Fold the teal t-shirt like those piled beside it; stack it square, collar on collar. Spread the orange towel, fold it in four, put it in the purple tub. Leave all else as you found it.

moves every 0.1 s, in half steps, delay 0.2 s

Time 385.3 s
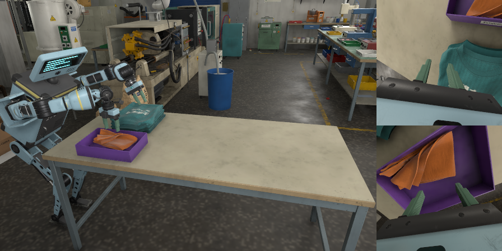C525 R387667595500600500587500450076e314619570 L425646652543588480415547525039e361613726

R505542510
R505544510500502500497
R504546508
R504546504
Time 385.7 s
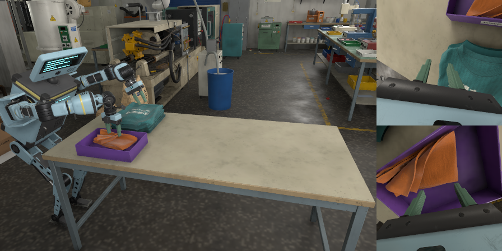C525 R388677598500600500586500449068e316624571 L425646652543588480415547525039e361613726

R502544502e504518500
R502540502e502512500
R502536502
R500532502
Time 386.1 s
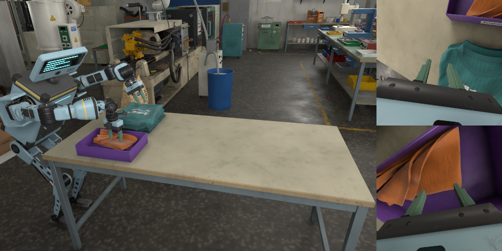C525 R388685598500600500586500449068e316628571 L425646652543588480415547525039e361613726

R500518500
R500506500
hold
hold
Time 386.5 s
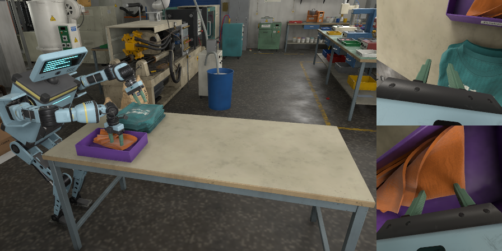C525 R389690598500600500586500449068e316630571 L425646652543588480415547525039e361613726

hold
R500502500
hold
R500504500
hold
R500502500
